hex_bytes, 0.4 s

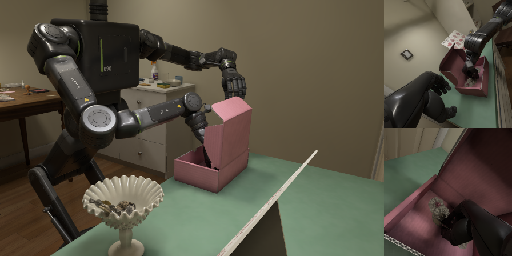R 85 409 916, -4 100 2, 85 4 -53, 5, tips 15 32 124, 15 62 126, 6 43 73, -10 40 66, -21 39 59. L 151 228 1124, 4 95 -30, -13 31 94, 40, tips 15 -19 124, 21 -75 125, 4 -74 125, -12 -75 122, -28 -77 109. Base. Camera 1209, 1 29 96, 100 -3 0

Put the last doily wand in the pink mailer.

7FD7D174E7C97FE800EFD8008008008008008008008008008008008007F980480E80080080080080080094E800800800800800800800800800800800800800800800800800800
